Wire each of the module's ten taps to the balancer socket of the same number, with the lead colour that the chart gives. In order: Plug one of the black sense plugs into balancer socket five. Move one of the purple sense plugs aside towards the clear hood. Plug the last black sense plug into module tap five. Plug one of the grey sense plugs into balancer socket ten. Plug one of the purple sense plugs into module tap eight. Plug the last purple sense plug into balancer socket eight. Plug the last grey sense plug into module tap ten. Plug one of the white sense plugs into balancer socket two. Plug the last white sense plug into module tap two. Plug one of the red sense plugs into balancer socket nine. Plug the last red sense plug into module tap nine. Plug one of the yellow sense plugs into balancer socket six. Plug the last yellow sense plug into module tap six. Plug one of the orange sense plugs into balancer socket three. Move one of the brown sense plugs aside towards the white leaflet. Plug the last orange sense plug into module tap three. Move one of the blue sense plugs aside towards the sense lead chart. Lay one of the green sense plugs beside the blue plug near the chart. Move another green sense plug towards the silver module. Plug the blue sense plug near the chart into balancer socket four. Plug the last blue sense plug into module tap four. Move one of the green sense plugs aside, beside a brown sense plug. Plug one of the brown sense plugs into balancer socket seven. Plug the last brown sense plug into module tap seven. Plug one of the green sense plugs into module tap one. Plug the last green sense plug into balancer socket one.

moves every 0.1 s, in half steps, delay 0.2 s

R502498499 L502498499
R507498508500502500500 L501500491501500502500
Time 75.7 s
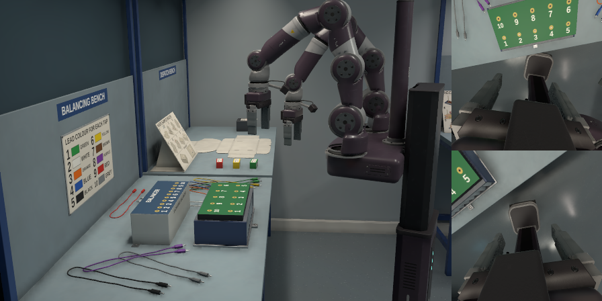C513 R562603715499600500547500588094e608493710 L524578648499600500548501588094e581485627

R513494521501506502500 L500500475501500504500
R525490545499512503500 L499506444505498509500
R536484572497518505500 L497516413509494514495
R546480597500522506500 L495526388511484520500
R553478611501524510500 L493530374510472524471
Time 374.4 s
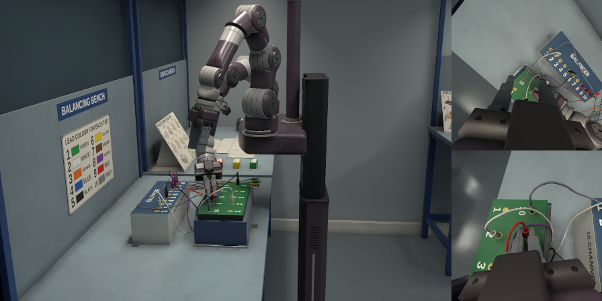C513 R485635646513568428401502484010e498538719 L474587622477597488453500588050e520486671

hold
R503506510
R505506509
R507506509
R507508507
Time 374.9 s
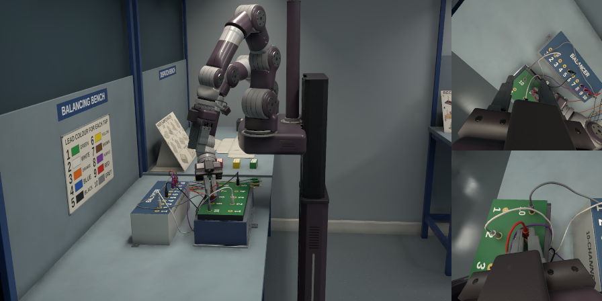C513 R485635646513568428401502484010e498537719 L474587622477597488453500588050e520486671

R509508505
hold
R510508503
R508508501
R510508499
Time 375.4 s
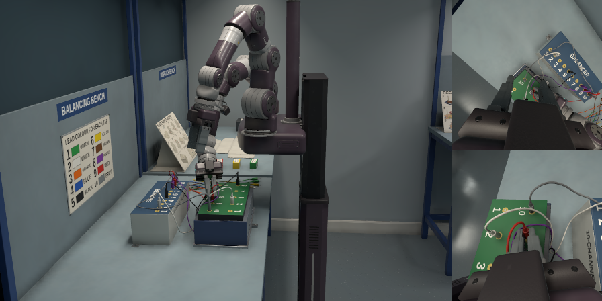C513 R485635646512568428401501485010e499537719 L473587622477597488453500588050e520486671

R508506497
R507506495
hold
R505506493
R503506492
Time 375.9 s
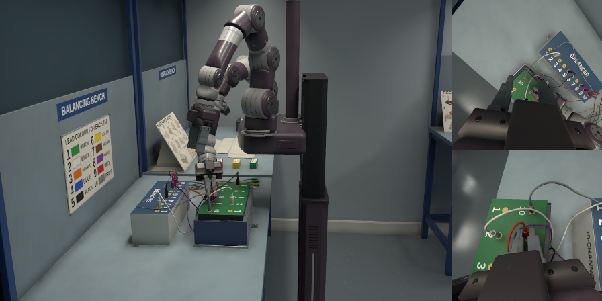C513 R485635646512569429401501485010e499537718 L473587622477597488453500588050e519486671

R501506494
R500504496
R500504500
R500504502
R500504504
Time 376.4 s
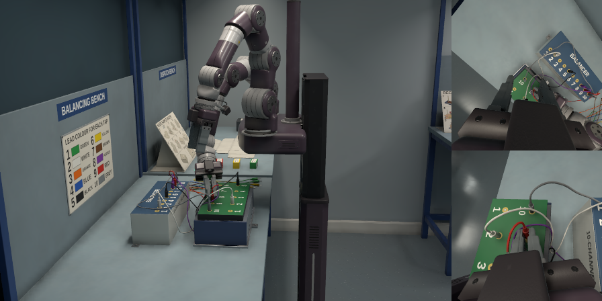C513 R485635646513569429401502484010e499537718 L474587622477597488453500588050e520486671

R501504506
hold
R501504508
R501504506
R499506506
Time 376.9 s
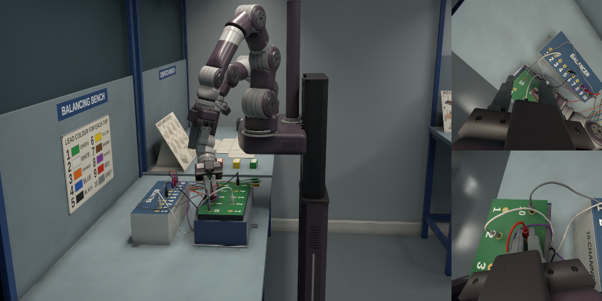C513 R485635646513568428401502484010e499537719 L474587622477597488453500588050e520486671

R497506508
hold
R495506511
R495506513
R494506515
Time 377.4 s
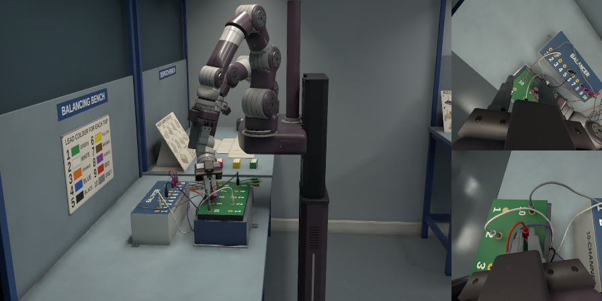C513 R485635646513568428401502484010e498538719 L474587622477597488453500588050e520486671

R494506517504500502500
R496508515502500502500
R498498504500500500500
hold
hold
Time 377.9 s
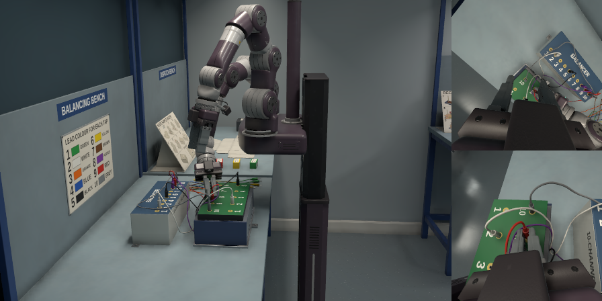C513 R485635647514566426401502483010e498538719 L474587622477597488453500588050e520486671

hold
hold
R498494504
R498488504
R500484504
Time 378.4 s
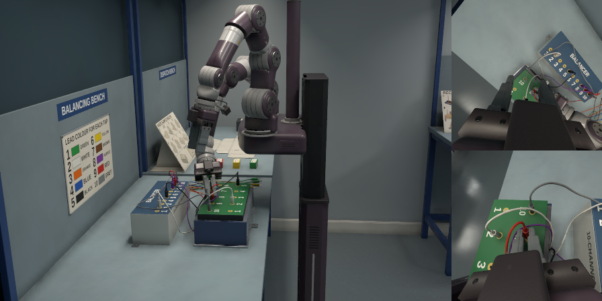C513 R485635647514567427401503483010e498538719 L474587622477597488453500588050e520486671

R500486502
R502490500
hold
R502498502
hold
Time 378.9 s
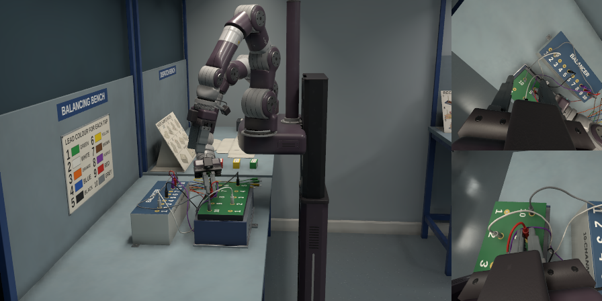C513 R485632647514567427401503483010e498535720 L474587622477597488453500588050e520486671

hold
R500502502498500500500
R500506502496500500500
R500510502
R500508502496502500500
R502504502
hold
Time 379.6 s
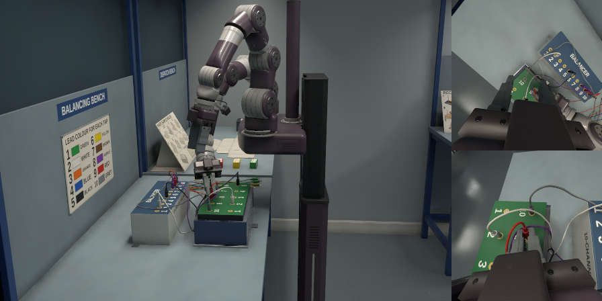C513 R485634647514566426401502483010e498537720 L474587622477597488453500588050e520486671

hold
hold
R500500502
R500504502
R500506502
R502506502
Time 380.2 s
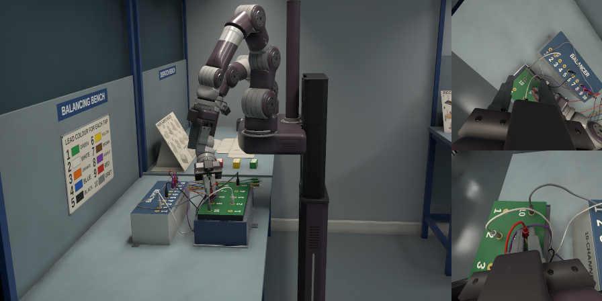C513 R485634647513565425401502484010e498538720 L474587622477597488453500588050e520486671

hold
hold
R498504502
R498504502500500502500
R500504504500498502500
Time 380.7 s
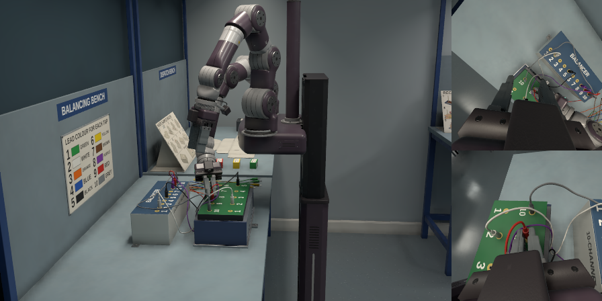C513 R485635647514565425401502484010e498539719 L474587622477597488453500588050e520486671

hold
R500506504
R500506502500500500500
R500508502
R502508502500500500500
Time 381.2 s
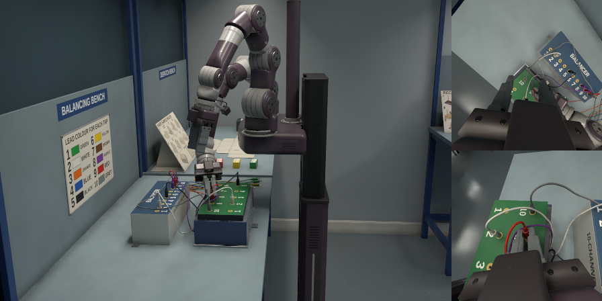C513 R485635647514565425402502483010e498539720 L474587622477597488453500588050e520486671

R502506502500500498500
hold
hold
R502506502500500500500
hold
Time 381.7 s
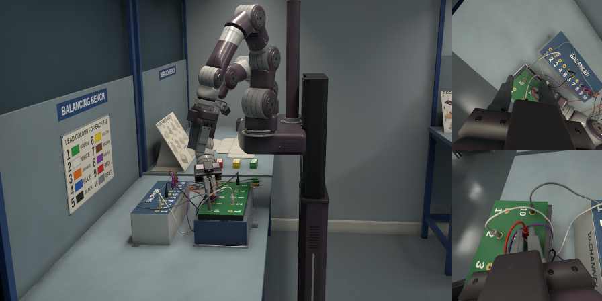C513 R485635647515563424402503483010e497539720 L474587622477597488453500588050e519486671

R504504502
R504504500
R502504500
R500504500
hold
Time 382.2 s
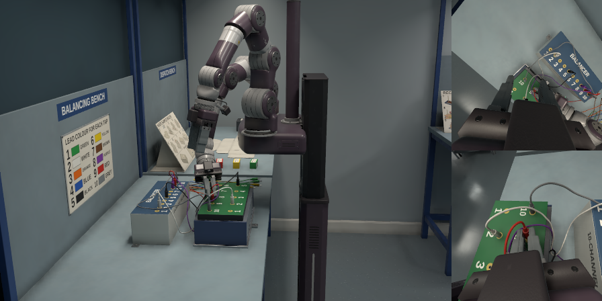C513 R485635647515563424402503483010e497540720 L474587622477597488453500588050e520486671

R502504502
hold
R502504504
hold
R504506502
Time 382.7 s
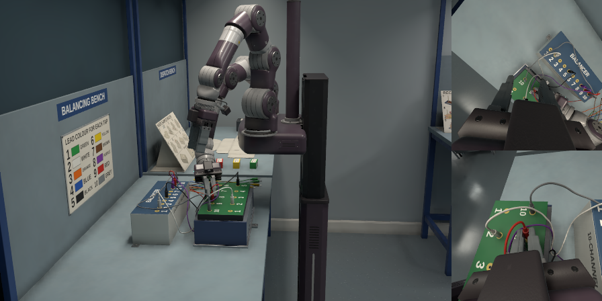C513 R485635647515563424402503483010e497540720 L474587622477597488453500588050e520486671

R506506501
R506504501
hold
R506504497
hold
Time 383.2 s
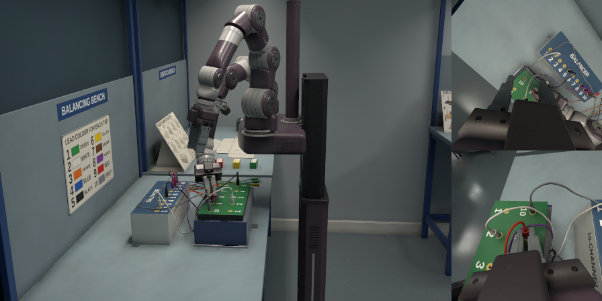C513 R485635647515563424402502483010e497540720 L473587622477597488453500588050e520486671

hold
R503504496
R503504494
R502504496
R500504496
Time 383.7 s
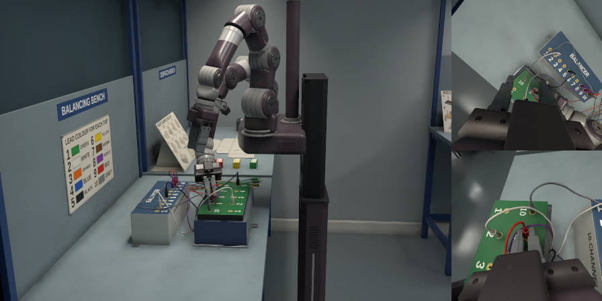C513 R485635647515564424402503483010e497539719 L474587622477597488453500588050e519486671

R499504494
R498504496498500500500
R498504498
R496504498
hold
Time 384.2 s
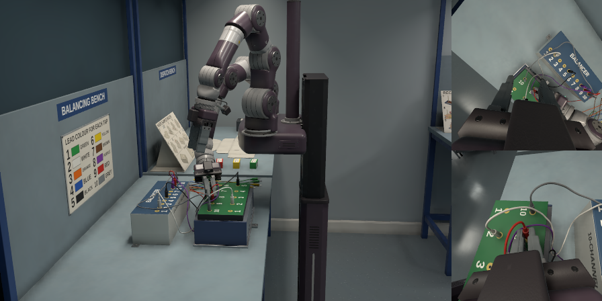C513 R485635647516563424402503482010e497540720 L474587622477597488453500588050e520486671

R498504500
R498502502
hold
R498504504
R501504506
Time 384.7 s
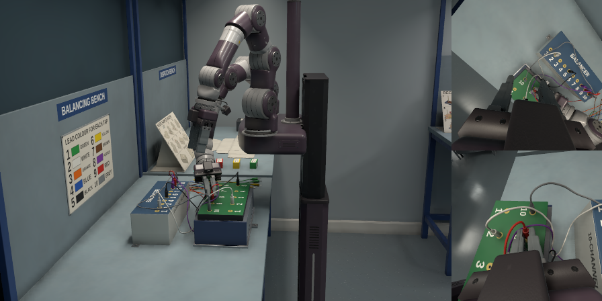C513 R485635647516563424402503482010e497540720 L474587622477597488453500588050e520486671

R503504506
R505504505
hold
R507506505
R508506503
